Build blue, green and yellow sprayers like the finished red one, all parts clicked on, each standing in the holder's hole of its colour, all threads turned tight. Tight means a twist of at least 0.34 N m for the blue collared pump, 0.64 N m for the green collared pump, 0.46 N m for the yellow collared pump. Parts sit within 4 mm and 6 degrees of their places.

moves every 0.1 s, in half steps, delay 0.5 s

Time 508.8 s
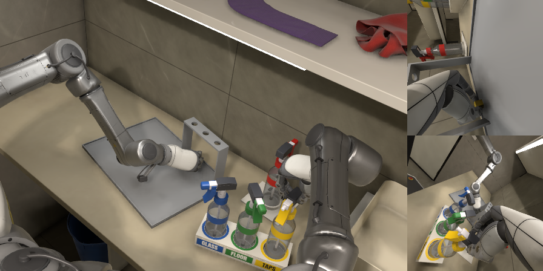C539 R573682421517597518425501566017t515531634i525564635m506565635r489547560e547633320 L516739509526554580405500531002t516463634i517437635m507453575r490456567e417654504

R493518496502482500500 L486422447494510490500t502472488m500499497r500499498e481452510
R494510499500490500500 L487414440489520485500t503471488e464458514
L491412432486528480500t503471488r499498499
L494418427487532478500t503471488
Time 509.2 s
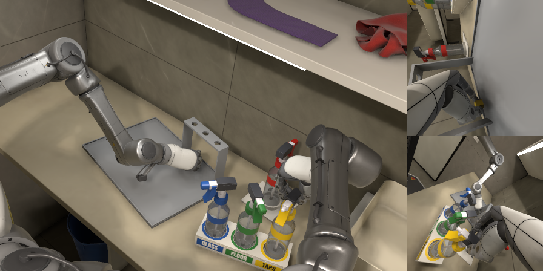C539 R572683421517597520421501562017t515531634i525564635m506565635r489547560e547633320 L515736507527554580405501531001t516462633i518437635m507452571r490456563e417652504

L499420424489534477500t503471488e458490515
L502426420489536477500t503471488
L507430417491536477500t503471488
L508434414493538478500t502471488
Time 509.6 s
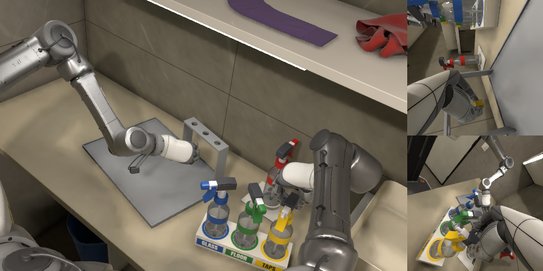C539 R572687420515596522416500554017t515531634i525565635m506565635r489547560e547636322 L514720495539556573409510541002t516463634i517437635m507451568r489455561e412642507

L506438411495538476500t502471488e491524502
L505442409498538475500t502471488e500528500
L506446405500538475500t502471488
L506450403503540476500t502471488
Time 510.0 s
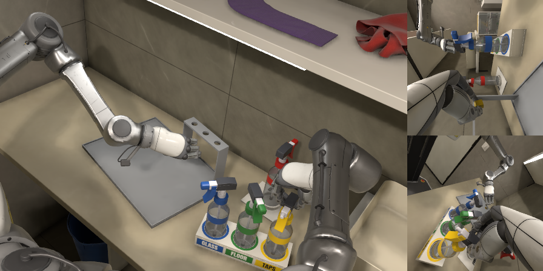C539 R572687421515596522416501554017t515531634i525565635m506565635r489547560e547636322 L515703478564553556425528560002t516462634i517437635m507451568r489453560e403640510

L505456400505540477500t502471488e522538493
L501460398508538475500t502471488e533530489
L497464397512538474500t502471488e542518485
L494470392517540473500t502471488e551498483
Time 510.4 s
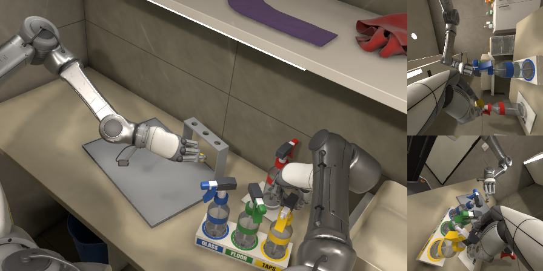C539 R572687421515596522416501554017t515531634i525565635m506565635r489547560e547637322 L518690458584541535449540576002t516462634i517437635m507451568r489453560e400643511

L492474393518538473500t502471488e563482476
L488482391525538473500t502471488
L486490392532538470500t502471488
L484500394538536468500t502471488
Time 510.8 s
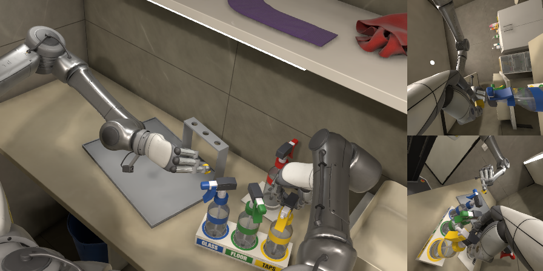C539 R572687421515596522416501554017t515531634i525565635m506565635r489547560e547636322 L519680437596524512479542588002t516462634i517437635m507451568r489453560e404649509

L483512397545532467500t502471488
L486522410553526467500t502471488
L490532426559518466500t502471488
L502540447563510467500t502471488
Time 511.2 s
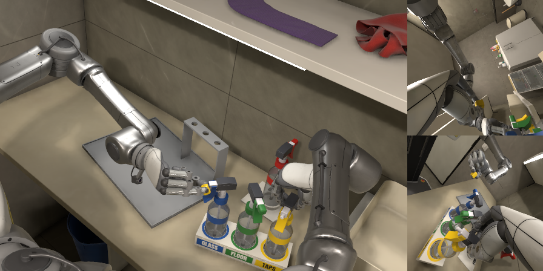C539 R572687420515596522416501554017t515531634i525565635m506565635r489547560e547637322 L517675413599504487511528595002t516462634i517437635m507451568r489453560e415648505

L516544467564502470500t502471488
L532542487566492474500t502471488
L545540500565482478500t502471488
L560532514564476482500t502471488e512604484
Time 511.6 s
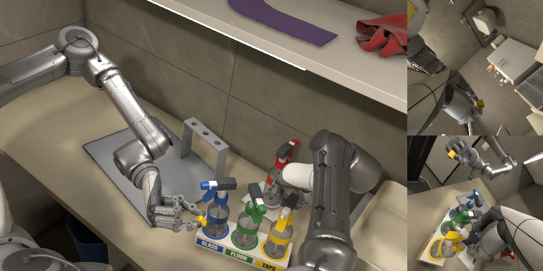C539 R572687420515596522416501554017t515531634i525565635m506565635r489547560e547636322 L515678392593489465534489593002t516462634i517437635m507451568r489453560e430641497

L574524525563470484500t502471488e531568464
L587510532562464488500t502471488e551520448
L593500534561458492500t502471488e567488433
L597490535560456498500t502471488e576456421
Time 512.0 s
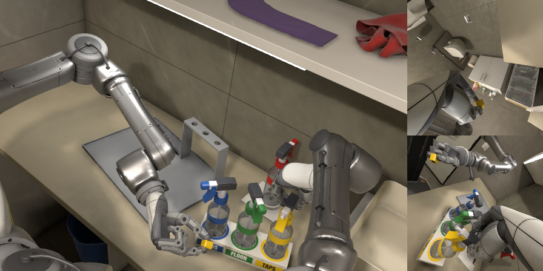C539 R572687420515596522416501554017t515531634i525565635m506565635r489547560e547636322 L520687386590486460525440576002t516462634i517437635m507451568r489453560e437643491

L595484534557456503500t502471488e579436405
Re500502508 L581482531550462507500t502471488e569434405
L565484527539470511500t502471488e554448416
L542490530521480507500t502472488e530472451
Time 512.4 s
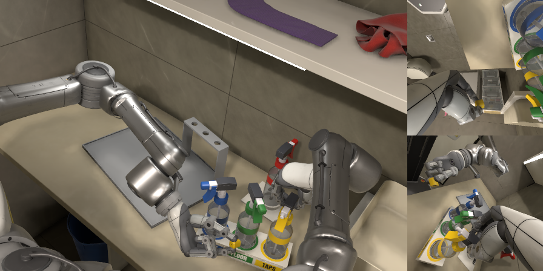C539 R572687420515596522416501554017t515531634i525565635m506565635r489547560e547636322 L538692392596491474503410544002t516462634i517437635m507451568r489453560e443658485

L522494530t502472488
L507498522t502471488
L500498510t502471488
Lt502471488
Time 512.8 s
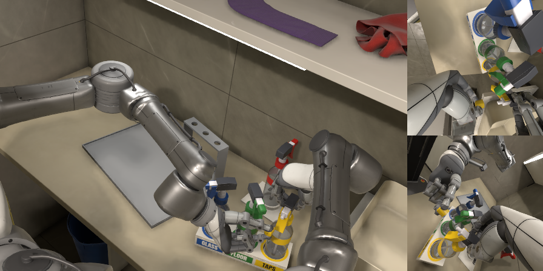C539 R572687420515596522416501554017t515531634i525565635m506565635r489547560e547636322 L557690399600498499498400506002t516462634i517437635m507451568r489453560e458646467

Lt502471488
Lt502471488
Lt502471488
Lt502471488
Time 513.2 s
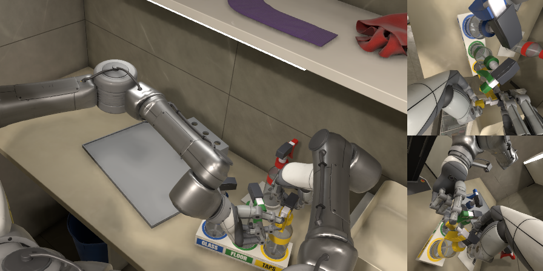C539 R572687421515596522416501554017t515531634i525565635m506565635r489547560e547636322 L562689405600500505500400500002t516462634i517437635m507451568r489453560e461643462

Lt502472488
Lt502472488
R496496499 L496498501501500502500t501471488
L496496501501502504500t501471488
Rt505531488i498484494m499485492 L495494503501504506500t501471488
Lt501471488
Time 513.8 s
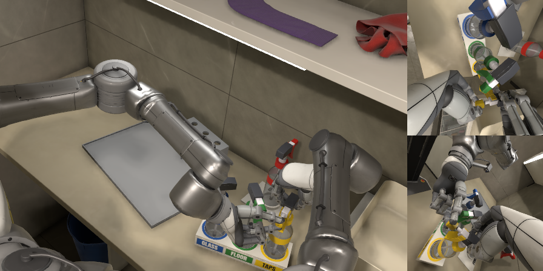C539 R572687420515596522416501554017t515531634i525565635m506565635r489547560e547636322 L562689405600500505500400500002t516462634i517437635m507451568r489453560e461643462

L497498503t501471488
L499498504t501471488
L499498504t501472488
L499498504t501472488
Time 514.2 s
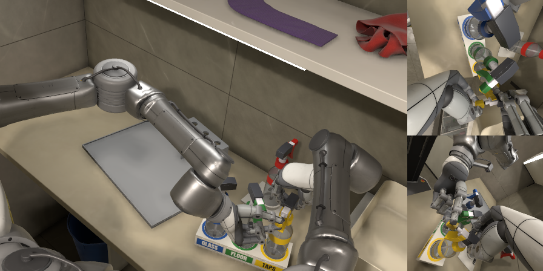C539 R572687420515596522416501554017t515531634i525565635m506565635r489547560e547636322 L562689405600502504502400500002t516463634i517437635m507451568r489453560e461642462

L501498506t501471488
L500498508t501471488
R496498499 L500496508t501471488
R495498497 L501498506t501471488
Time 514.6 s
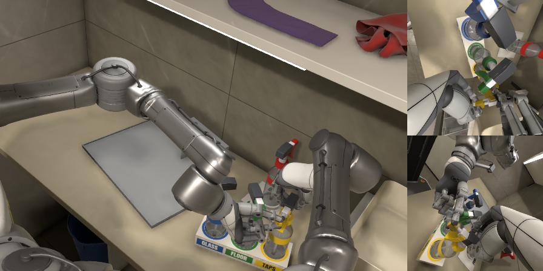C539 R572687420515596522416501554017t515531634i526564635m506564634r489547560e547636322 L562689405600504503504400499002t516463634i517437635m507451568r489453560e461641463

Lt501472488
Lt501472488
Rt505531488 Lt501471488
Rt505531488 Lt501471488
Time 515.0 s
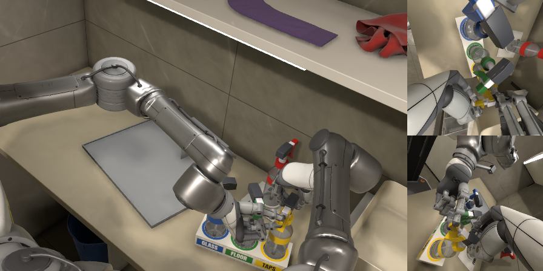C539 R572687421515596522416501554017t515531634i526564635m506564634r489547560e547636322 L563689406600504503504400499002t516463634i517437635m507451568r489453560e460642463

Rt505531488 Lt501471488
Rt505535486i496482493m500483491 L499496506t502467485i506532483
Rt506537484i496481492m500482490 L500496508500498500500t502466484i507534482
R493498494t506537484 L501498513t502466484
R492498490t506537484m499482491 L505498515t502466484
R492498490t506537484 L506498518502498500500t502465484
Rt506537484m497483491 Lt502465483
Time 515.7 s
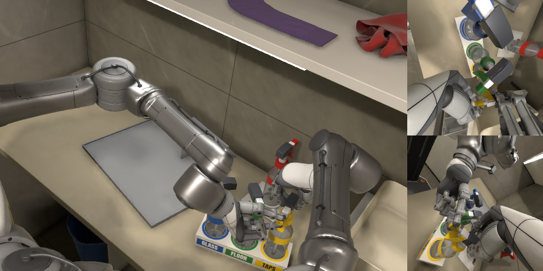C539 R572687420515596522416501554017t515531634i526564635m506564634r489547560e547636322 L563689406600504503504400499002t516463634i517437635m507451568r489453560e460642464

Rt506537484 Lt502465483
Rt506537484 L503498515t502465483
R492498492t506537484m500482490 Lt502466484
Rt506537484 Lt502466484
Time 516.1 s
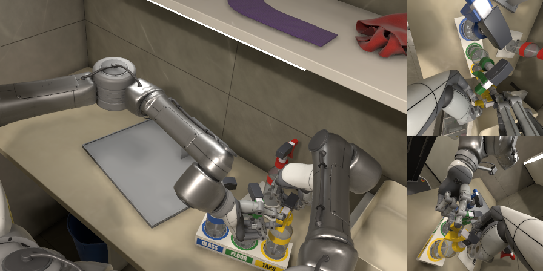C539 R572687420515596522416501554017t515531634i525564635m508564634r489547560e547636321 L563689407600504503504400500002t516462634i517437635m507451568r489453560e460642464

Rt506537484 Lt504466483
R494498492t504538483m497484492 Lt504465483
Rt504538484 L505496515t504466483
R492498490498500501500t504538483 L506496518t504466484
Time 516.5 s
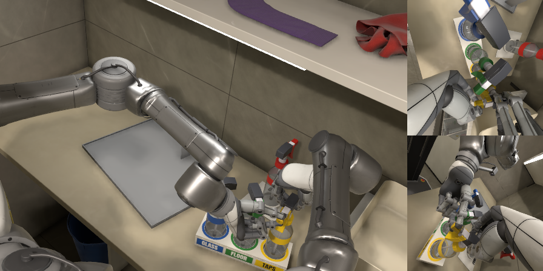C539 R572687420515596523416501554017t515531634i524564635m505564634r489547560e547636321 L563689408600504503504400499002t516462634i517437635m507451568r489453560e460642464

Rt504537484 L508498520500496498500t504466484
Rt504538483 Lt504466484
Rt504538483 L506498520t504466484
Rt504538483 Lt504466484
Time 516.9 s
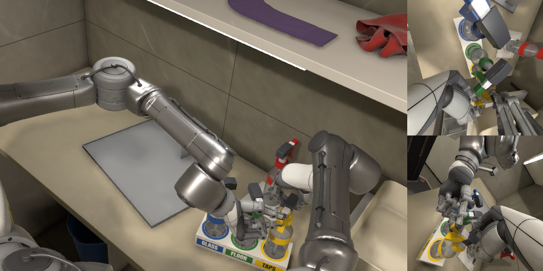C539 R572687420515596523416501554017t515531634i525564635m510564634r489547560e547636321 L563689407600504503504400499002t517462633i517437635m507451568r489453560e460642464

Rt504538483 Lt504466484
Rt504537484 Lt504466484
Rt504537484 Lt504466484
Rt504537484 Lt504467484i507533483
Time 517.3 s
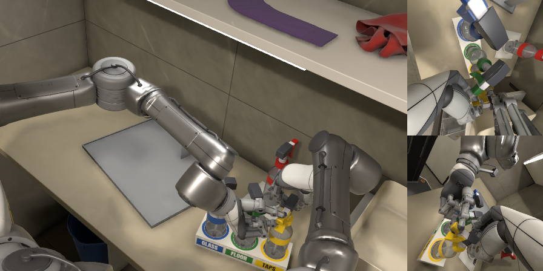C539 R571687420515596522416501554017t515531634i525564635m508564634r489547560e547636321 L564689409600504504504400499002t517462633i517437635m507451568r489453560e460642464

R495498497t504535485i498482493m497485493 L502496509t504468485i507532484
R496496501500500500500t504534486i498483493 L501496504500500500500t503469486i506531485
R497496503t504533487m498486494 L500496502t503470486i506530485
Rt504533487i497484494 Lt503470487
Rt503532487 L498498500500500500500t503471487i506529486
R496496501t503532488 L497498497t503471487
Rt503532488 Lt503471487
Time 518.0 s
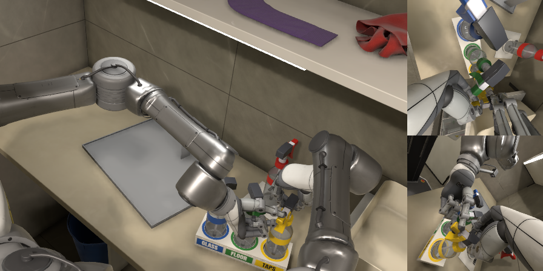C539 R572687420515596522416500554017t515531634i525564635m507564634r489547560e547636321 L564689409600504504504400499002t517462633i517437635m507451568r489453560e460642464

R496496501t503532488 Lt503471488
Rt503532488 Lt503472488
Rt503532488m500487494 Lt503472488
Rt503532488 Lt503473488i505527487
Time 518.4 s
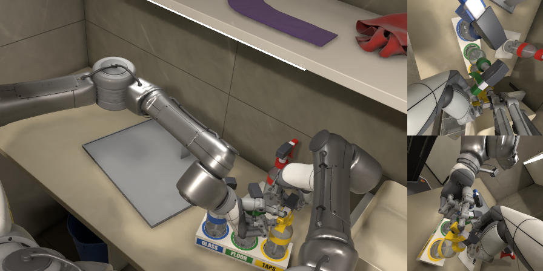C539 R572687420515596522416500554017t515531634i525564635m506564635r489547560e547636321 L564689409600504504504400499002t517462633i517437635m507451568r489453560e460642464

Rt503532488 Lt501486495i502514495
Rt503532488 Lt500501500i500501500
Rt503532488 Li499500500
Rt503532488 Li500499500
Rt503532488 Lt500500499
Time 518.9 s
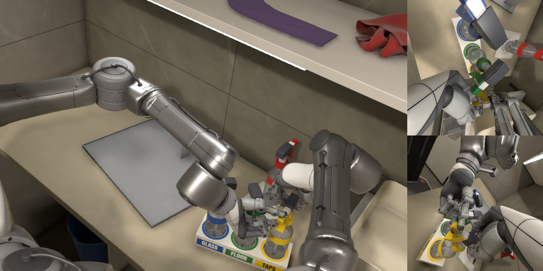C539 R572687420515596522416500554017t515531634i525564635m507564635r489547560e547636322 L564689409600504504504400499002t516462634i517437635m507451568r489453560e460642464

Rt503532488 Lt500501500i500499500
Rt503532488 Lt499505500i499495500m500500501r500501501
Rt503532488 Lt498509500i499490499m500502504r500502505
Rt503531488 Lt499507501i500492500m500501508r501503507
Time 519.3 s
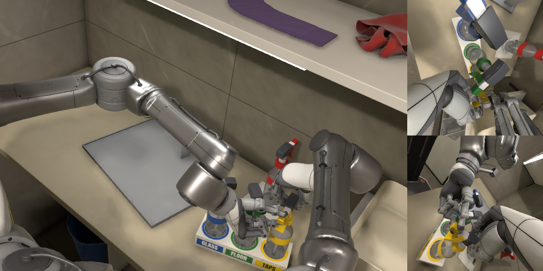C539 R572687420515596522416500554017t515531634i525564635m508564635r489547560e547636322 L564689409600504504504400499005t516465634i517435635m507451568r489453560e460642464

Rt503531488 Li500496500m500501505r501503507
Rt503531488 Lr500501506
Rt503531488 Lt500499500m499500502r500500504
Rt503531488 L489498487
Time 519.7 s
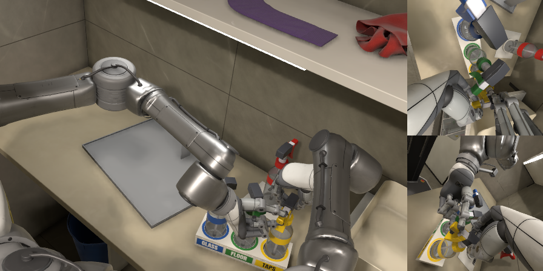C539 R572687420515596522416500554017t515531634i525564635m508564635r489547560e547636322 L564689409600504504504400499009t516468634i516432635m507452568r489454561e460642464

Rt503531488 L475498467
Rt503531488 L469498456m500500502
Rt503531488 L471498458m500500502
Rt503531488 L480498473m500500502
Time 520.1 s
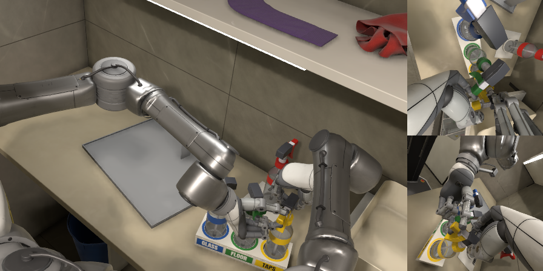C539 R572687420515596522416500554017t515531634i525564635m508564635r489547560e547636322 L564689409600504504504400499018t515473635i516426635m507453574r489457569e460642464

Rt503531488 L489498487m500500502
Rt503531488 Lm500500503
Rt503531488
Rt503531488
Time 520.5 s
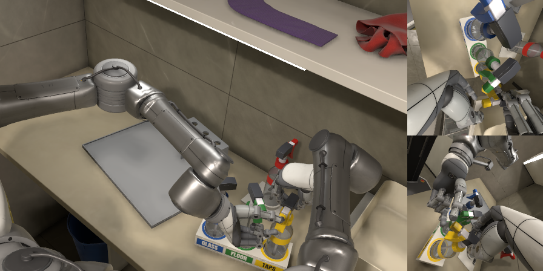C539 R572687420515596522416500554017t515531634i525564635m508564635r489547560e547636322 L560689402600504504504400499017t515473634i516426635m507453577r489456571e461642462

Rt503531488 Lt500502500i500497500m500499501
Rt503531488 Lt497515502i500480500m499495511r500500505
Rt502531488 Lt494539498i500456492m498476532r498493526
Rt502531488 Lt492553489i506443481m498436539r497457548
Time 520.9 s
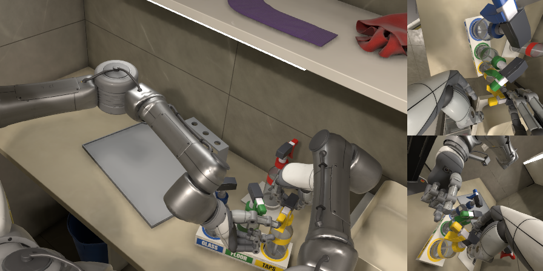C539 R572687420515596522416500554017t515531634i525564635m508564635r489547560e547636322 L558689400600504504504400499016t515473634i516426635m507454579r489456571e462642461

Rt502531488 Lt494549481i506456480m499412520r498417538
Rt502531488 Lt497531483i507473483m501430501r501415513
Rt502531488 Lt499514489
Rt502531488 Lm502488494r502480492
Rt502531488 Li501499499r501489493
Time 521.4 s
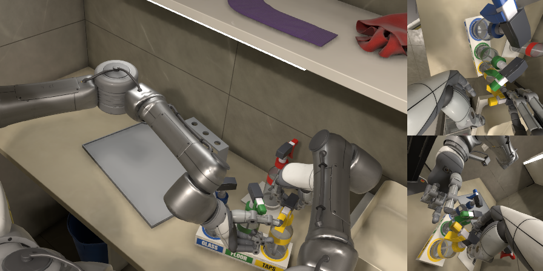C539 R572687420515596522416500554017t515531634i525564635m508564635r489547560e547636322 L558689400600504504504400499045t512488636i516405635m506448594r488457579e462642461

R496494499t502531488
R496488499498500500500t502531488 Lt500504495
R496480501t502531488
R495478503498500501500t502531488
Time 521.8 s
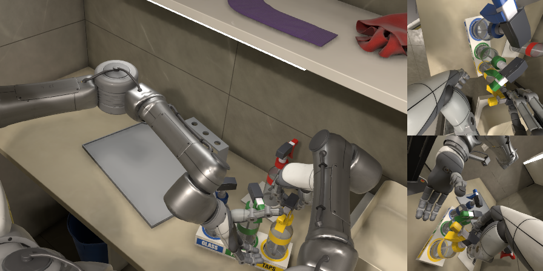C539 R572687420515596522416500554017t515531634i525564635m508564635r489547560e547636322 L558689400600504504504400499104t507523626i524359613m505362615r488368615e462642461

R496480501t502531488
Rt502531488
R498494500t502531488
Rt502531488
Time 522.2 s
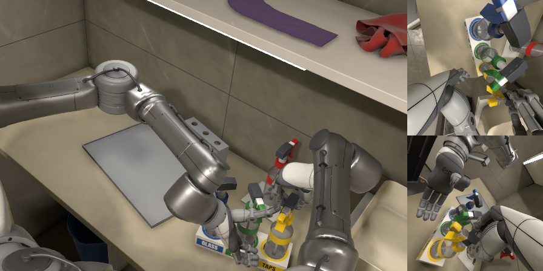C539 R572686420515596522416501554017t515531634i525564635m508564635r489547560e547635322 L558689400600504504504400499104t506539616i525358612m507357612r489358608e462642461

Rt502531488
Rt502531488
Rt502531488
Rt502531488
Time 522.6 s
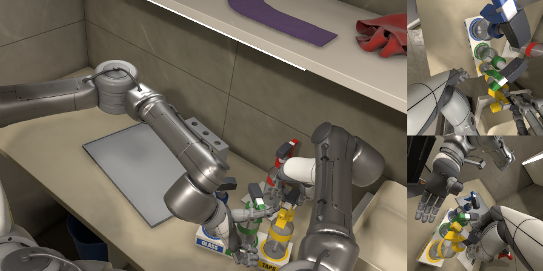C539 R571683420514597521416500554017t515531634i525564635m508564635r489547560e547634323 L558689400600504504504400499104t506539615i525358612m507357612r489357608e462642461

Rt502531488e502516509
Rt502531488e504540511 Le502496499
Rt502531488e506560512
Rt502531488e504572517 Le503496497
Rt502531488e501574523
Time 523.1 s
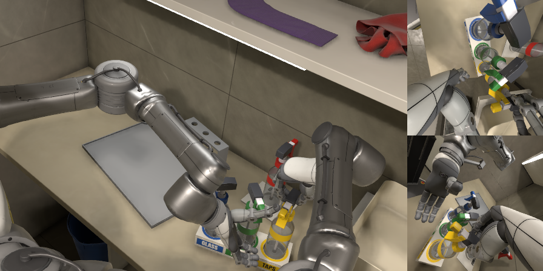C539 R572683420514597521416500554017t515531634i525564635m508564635r489547560e547634323 L558689400600504504504400499104t506539615i525358612m507357612r489357608e462642461

Rt502531488e498580526
Rt502531488e496590536
Rt502531488m498487493e492586541
Rt502531488e489572547
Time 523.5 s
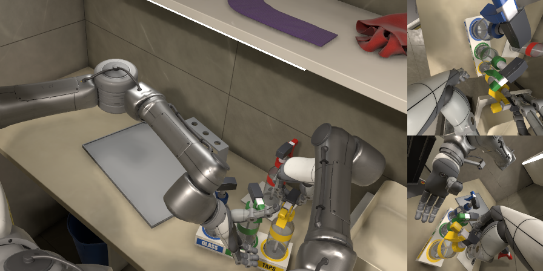C539 R572683420514597521416501554017t515531634i525564635m508564635r489547560e548641323 L558689400600504504504400499104t506539615i525358612m507357612r489357608e462641460

Rt502531488e486570552
Rt502531488e481566557
Rt502531488e484546550
Rt502531488
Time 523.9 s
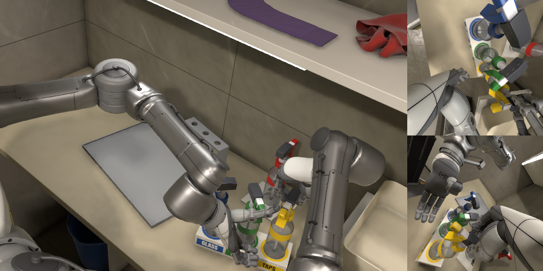C539 R572683420514597521416500554017t515531634i525564635m508564635r489547560e547656327 L558689400600504504504400499104t506539615i525358612m507357612r489357608e462641460

Rt502531488
Rt502531488
Rt502531488
Rt502531488 L496496501
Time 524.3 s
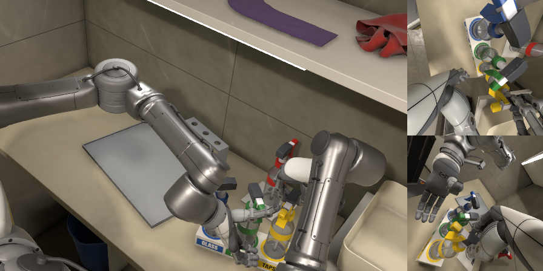C539 R572683420514597521416500554017t515531634i525564635m506564634r489547560e544671335 L558689400600504504504400499104t506539615i525358612m507357612r489357608e462641460

R496486501t501531488 L491478504489500502500
R496470501498498500500t501531488e508466500 L484454509475498502500
R493460503t501531488e512450491 L467430519455498506500
R494458501t501531488e513448489 L448416529439498506500
R494456501t501531488i498483493e511450490 L436416538430496508500
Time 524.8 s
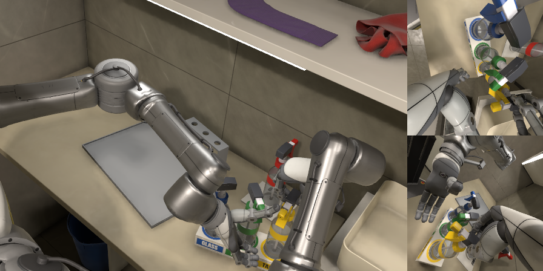C539 R572683420514597521416500554017t515531634i525564635m506564634r489547560e543674338 L558689399600504504504400499104t506539615i525358612m507357612r489357608e462641460

R494454501502500499500t501531488e508454492 L428422543428496508500
R497456503501508494500t501531488e504464491 L428432547428498508500
R498462510501520488500t501531488e504474493 L431440550428498508500
R491470531502540484500t501531488e501492496 L437452551428496508500
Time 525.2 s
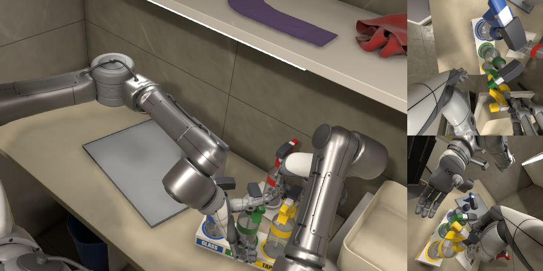C539 R572679421514597520415501553017t515531634i525564636m506564634r489547560e545668337 L555681401600508504507402517104t506539615i525358612m507357612r489357608e458640468

R480478551504556482500t501531488m500487494 L440462554426496508500
R461488569512562493500t501531488 L449476554426496508500
R445490580522562503500t501531488 L460492556426496508500
R431494578528554519500t501531488m498488494 L486516552433496507500
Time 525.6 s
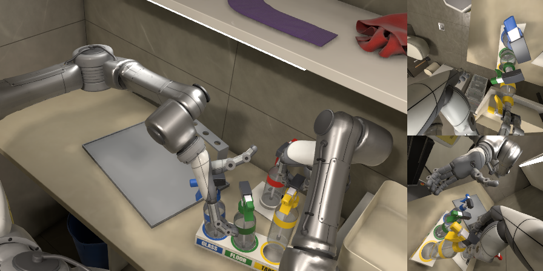C539 R571670421516597520416502555017t515531634i525564635m506564634r489547560e547659334 L541666410599516501512423563104t506539615i525358612m507357612r489357608e442646487

R425494569532542532500t501531488 L511538548443496505500
R430496545532526547500t501531488 L531542536460498503500
R442494519531510554500t501531488m499487494 L540532524480498499500
R464496496521498550500t501531488 L544522514
